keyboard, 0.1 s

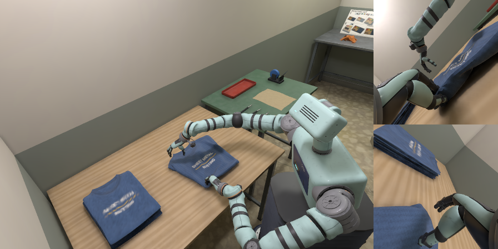R -122 940 946, 0 100 0, -100 0 -4, 66, tips 12 -1 105, 18 78 106, 3 78 105. L 51 999 775, -39 82 42, 55 57 -61, 1, tips 17 -28 105, 18 -43 106, 3 -40 105. Base. Camera 1027, -4 61 79, 100 7 0

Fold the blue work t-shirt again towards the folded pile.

R> d1 f11 w1 x1 L> x1
